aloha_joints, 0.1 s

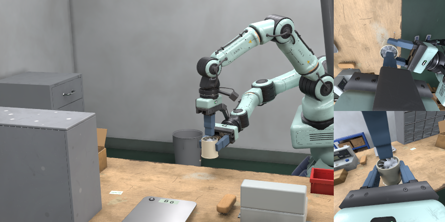R joints -35 107 67 49 0 -14 85, 270 557 105, 27 95 -17, 96 -27 0, 54. L joints 42 18 -3 80 -8 62 -60, 271 559 153, 0 0 -100, -28 -96 0, 0. Torso joints 288. Camera -144 2130 652, 33 -91 -25, -94 -33 -3
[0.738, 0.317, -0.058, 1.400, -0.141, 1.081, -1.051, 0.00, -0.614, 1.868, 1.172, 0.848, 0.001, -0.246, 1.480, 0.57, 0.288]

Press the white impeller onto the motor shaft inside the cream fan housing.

[0.734, 0.292, -0.057, 1.372, -0.140, 1.133, -1.054, 0.43, -0.604, 1.922, 1.219, 0.830, -0.072, -0.239, 1.479, 0.46, 0.288]
